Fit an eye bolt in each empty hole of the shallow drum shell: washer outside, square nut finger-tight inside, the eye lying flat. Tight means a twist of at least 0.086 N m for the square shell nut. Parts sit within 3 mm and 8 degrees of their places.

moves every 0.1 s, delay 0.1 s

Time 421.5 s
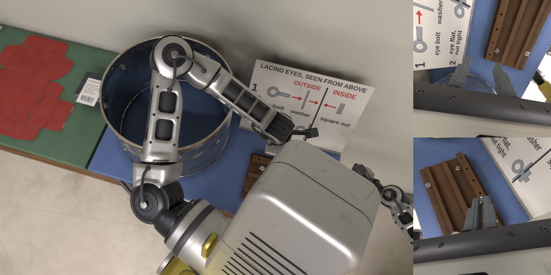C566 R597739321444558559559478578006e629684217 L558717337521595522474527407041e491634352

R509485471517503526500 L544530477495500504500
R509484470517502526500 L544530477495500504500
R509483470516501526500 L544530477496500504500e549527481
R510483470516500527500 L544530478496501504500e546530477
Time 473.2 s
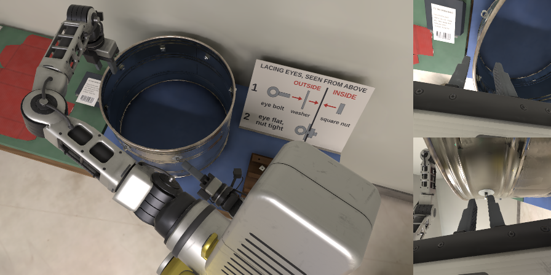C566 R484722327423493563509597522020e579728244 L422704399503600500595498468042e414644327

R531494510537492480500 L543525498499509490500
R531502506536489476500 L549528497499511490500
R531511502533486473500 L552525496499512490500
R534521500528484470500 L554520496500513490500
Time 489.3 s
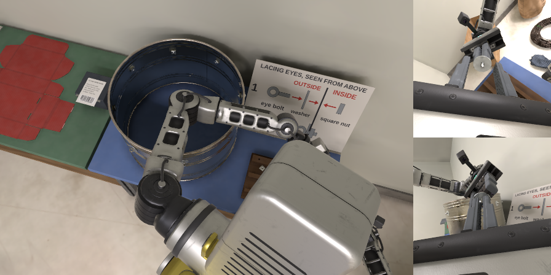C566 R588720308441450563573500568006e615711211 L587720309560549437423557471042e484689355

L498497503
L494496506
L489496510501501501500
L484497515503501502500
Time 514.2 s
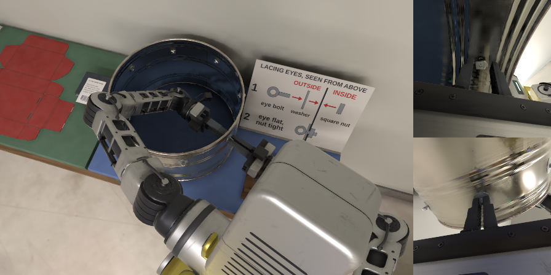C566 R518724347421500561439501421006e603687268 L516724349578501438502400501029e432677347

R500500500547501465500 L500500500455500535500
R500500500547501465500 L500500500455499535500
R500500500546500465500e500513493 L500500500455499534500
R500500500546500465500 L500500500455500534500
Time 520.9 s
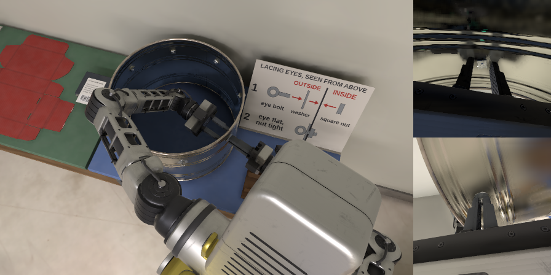C566 R518724347421500562506600508006e603702259 L517724349578500438562506578029e434675349

R500500500546500465500 L500500500456500535500
R500500500543500468500 L500500500458500532500e502495502
R500500500527500480500 L500500500474500520500
L500500500491500507500
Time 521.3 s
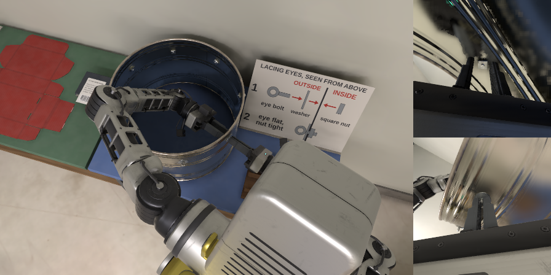C566 R518724347421500561544570557006e602706256 L516724349578500438546567558029e434674349

L500500500
hold
R500500500500500500500 L500500500500500499471
L500500500
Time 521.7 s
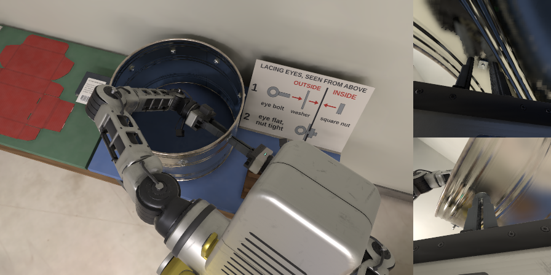C566 R518724347421500561545567559006e602707256 L517724349578500438544571555029e435673349

hold
hold
R500501501497500502500 L500500500503500499500
R500501501480500515500 L500500500513500490500
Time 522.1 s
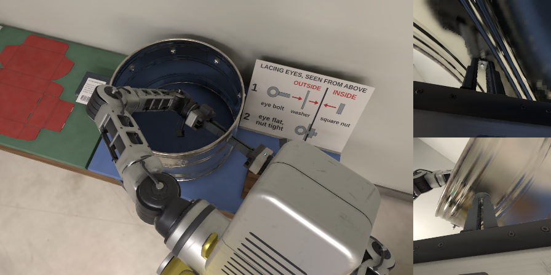C566 R518724347421500561545567559006e602707256 L517724349578500438544570556015e435674349

R500500500463500528500 L500499500524500481500
R500500500455500533500 L500499500529500478500
R500500500454500534500e504484509 L500499500530500477500
R500501500454500535500 L500500500530500476500
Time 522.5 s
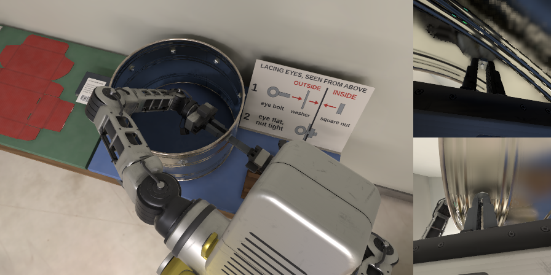C566 R518724347421499561508599512006e603704258 L517724349578500438559532574015e434674349

R500501501453500535500 L500500500530500476500
R500501500453499534500 L500500500530500477500
R500500500454500534500 L500499500530500477500
R500501500454500534500 L500500500530500477500
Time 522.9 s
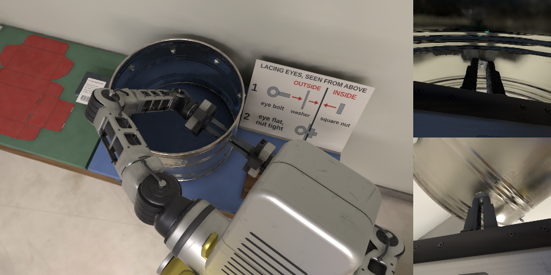C566 R518724347421499561458574447006e604697262 L517724349578501437561474575015e433675348

R500501500454499535500e500482511 L500500500530500477500e500500500
R500501500454500535500 L500499500530500476500
R500500500453500534500 L500499501530500476500
R500501500453499534500 L500499500530500476500
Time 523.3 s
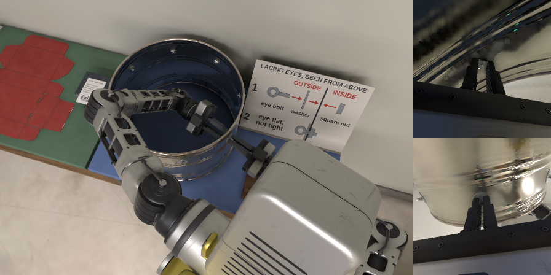C566 R518724348421499562438494422006e604691266 L517724349578501437542425551015e433676348

R499501500454499535500e496484510 L500500501530500477500
R500501500454499535500 L500500501529500477500
R499501500454499534500 L500499501529500476500
R499501500454499534500e497490506 L500499501530500476500
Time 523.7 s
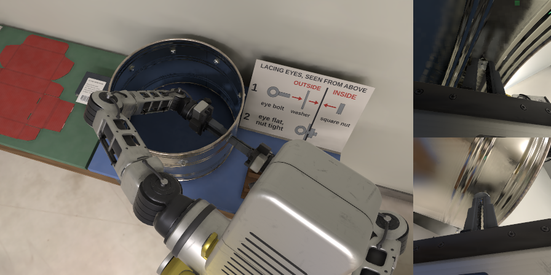C566 R519724348421499562464419453006e603685269 L517724349578501438510401511015e432677347

R499501499457499533500 L500499500531500476500
R499501499473499520500e497493505 L500500500535500473500
R499501499490499507500 L500500500539500470500e500501500
L500500500540500469500
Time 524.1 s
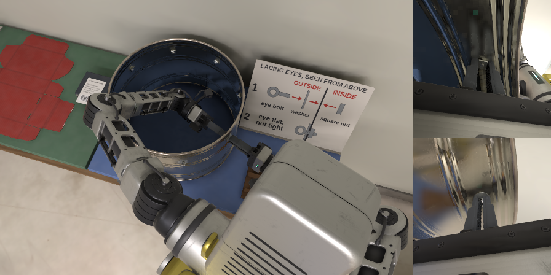C566 R519724348421499562501400500006e601681272 L517724349579501438466417456015e431678346

L500500500541500468500
L501499500541500468500
L501499500541500469500
L501499500541500468500
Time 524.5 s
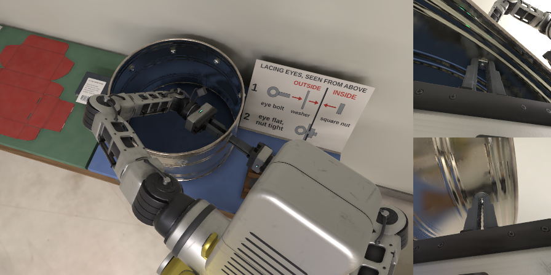C566 R519724348421499562501400500006e601681272 L517724349579501439442470425015e431679346

L501499499540500469500e500501500
L501500499536500472500
L501500499531501476500
L501500499524501481500
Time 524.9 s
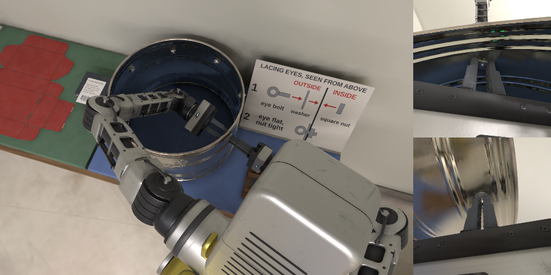C566 R519724348421499562501400500006e601681272 L517724349579500439444539427016e430680345

L501500500517500487500
L501500500510500493500
hold
hold
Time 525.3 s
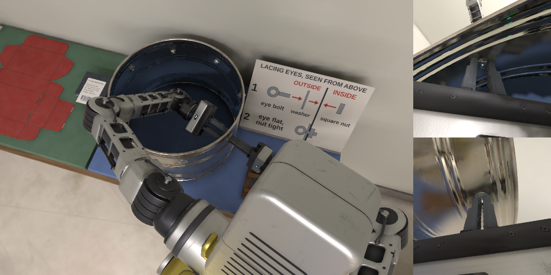C566 R519724348421499562501400500006e601681272 L517724349579500438451561438017e430680345

L501500500501499499527
hold
hold
hold
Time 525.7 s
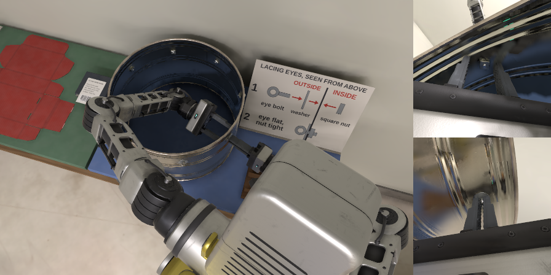C566 R519724348421499562501400500006e601681272 L517723349579500439452562438043e430680345

L500503497500501500500
hold
hold
hold
R500500500500500500500
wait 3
